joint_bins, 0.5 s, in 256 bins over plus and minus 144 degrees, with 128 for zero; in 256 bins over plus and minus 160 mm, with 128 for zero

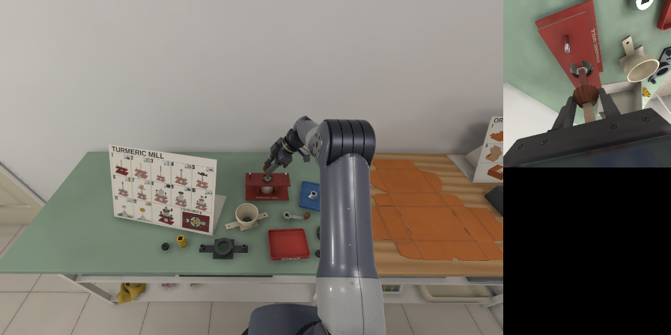R joints -4 61 54 35 70 75, 645 161 152, -5 53 -85, -100 -9 0, 44. Torso joints 573. Base. Camera 23 162 781, 70 7 -71, 11 -99 0

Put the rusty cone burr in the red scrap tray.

128 121 127 127 135 133 71 128 128 128 128
